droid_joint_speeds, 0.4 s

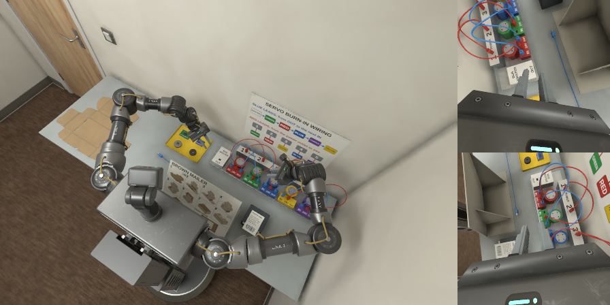R joints 106 57 -92 99 -70 35 53, 521 -286 314, 1 59 -81, 100 -1 1, 21. L joints 96 35 -100 101 -49 21 42, 532 92 219, -5 -60 -80, -86 43 -27, 21. Torso joints 759. Base. Camera -38 -296 1404, 44 20 -88, 51 -86 6

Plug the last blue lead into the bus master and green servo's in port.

[0.21, -0.02, -0.11, -0.02, -0.02, 0.12, 0.04, 0.81, -0.05, -0.01, -0.16, 0.28, 0.29, -0.04, -1.46, 0.81, -0.004, 0.000, 0.000, 0.000]
